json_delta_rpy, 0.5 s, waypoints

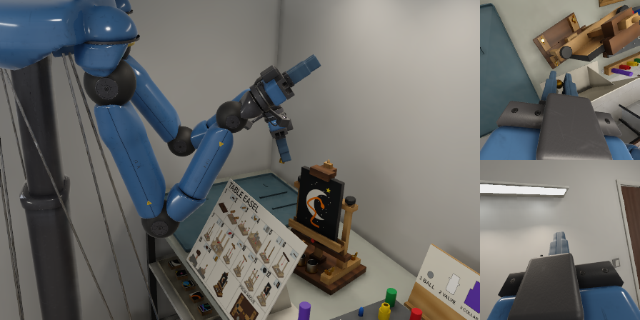R 530 -278 700, 80 -12 58, -14 -99 0, 0. L 587 23 337, 25 -30 -92, -22 -94 25, 17. Base. Camera 107 -1341 943, 22 89 -40, 97 -22 3

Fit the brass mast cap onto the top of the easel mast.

{"right": {"position": {"x": -0.1, "y": -0.3, "z": 0.0}, "rotation": {"roll": -0.1, "pitch": 0.1, "yaw": 0.0}}, "left": {"position": {"x": 82.6, "y": -101.2, "z": 62.4}, "rotation": {"roll": 8.0, "pitch": -11.6, "yaw": -39.6}, "grip": 0.00}, "base": {"forward": -0.1, "left": -0.1, "turn_left": 0.0}}
